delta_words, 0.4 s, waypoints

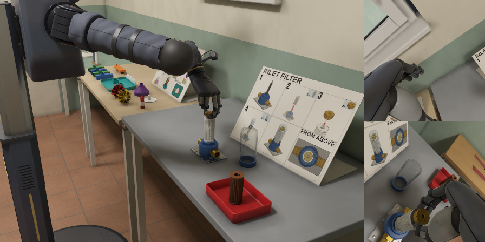R 90 437 1146, 0 100 1, 58 1 -82, 22, tips 15 27 124, 23 65 126, 6 64 125, -10 43 56, -22 41 51. L 47 0 1404, 0 100 0, -87 0 -49, 96, tips 15 12 123, 21 -106 124, 4 -106 125, -13 -107 122, -28 -104 102. Camera 595, 0 38 93, 100 1 0

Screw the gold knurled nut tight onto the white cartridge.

R right 1 ccw 10 open 9t501495500i500505500m500505500r500500500l501499500 L left 1
